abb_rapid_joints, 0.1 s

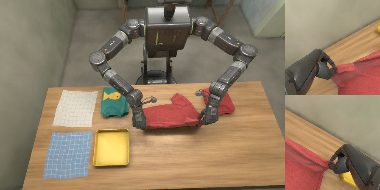R joints 94 42 -95 88 65 -52 60, 623 -167 143, 4 20 -98, 100 0 4, 0, tips 15 39 123, 17 54 124, 7 45 63, -10 43 56, -22 41 51. L joints 99 40 -91 88 69 -59 58, 622 150 203, 4 -20 -98, -100 0 -4, 0, tips 16 -38 123, 17 -53 124, 6 -45 62, -10 -43 56, -22 -42 51. Torso joints 269. Base. Camera 848 -184 1074, -42 1 -91, 4 100 -1
T_ROB_R: MoveAbsJ [94.5,41.6,-95.0,87.9,65.1,-52.3,59.7], vmax, fine, tool0;
T_ROB_R: g_MoveTo 0.0;
T_ROB_R: Set_thumb [15.3,38.6,123.2];
T_ROB_R: Set_index [16.5,53.8,124.0];
T_ROB_R: Set_middle [6.8,44.7,62.7];
T_ROB_R: Set_ring [-10.2,43.1,55.9];
T_ROB_R: Set_little [-21.9,41.5,50.9];
T_ROB_L: MoveAbsJ [98.7,39.7,-90.7,87.9,68.8,-59.3,58.3], vmax, fine, tool0;
T_ROB_L: g_MoveTo 0.0;
T_ROB_L: Set_thumb [15.8,-38.1,123.0];
T_ROB_L: Set_index [16.8,-53.1,124.2];
T_ROB_L: Set_middle [6.5,-45.4,62.5];
T_ROB_L: Set_ring [-10.0,-43.1,55.9];
T_ROB_L: Set_little [-21.9,-41.7,51.2];
Set_torso [268.7];
Set_base [0.0,0.0,0.0];

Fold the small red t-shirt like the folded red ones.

T_ROB_R: MoveAbsJ [92.7,40.1,-95.0,84.7,63.8,-49.8,59.0], vmax, fine, tool0;
T_ROB_R: g_MoveTo 0.3;
T_ROB_R: Set_thumb [16.4,49.0,119.6];
T_ROB_R: Set_index [18.2,43.8,120.0];
T_ROB_R: Set_middle [6.7,44.0,63.3];
T_ROB_R: Set_ring [-10.5,42.9,55.5];
T_ROB_R: Set_little [-21.4,41.1,50.8];
T_ROB_L: MoveAbsJ [97.0,38.5,-90.9,85.2,67.4,-57.0,57.6], vmax, fine, tool0;
T_ROB_L: Set_thumb [16.9,-48.9,119.1];
T_ROB_L: Set_index [18.4,-42.9,120.1];
T_ROB_L: Set_middle [6.4,-44.6,63.1];
T_ROB_L: Set_ring [-10.2,-43.4,55.6];
T_ROB_L: Set_little [-21.4,-41.3,51.3];
Set_base [0.1,0.0,0.0];
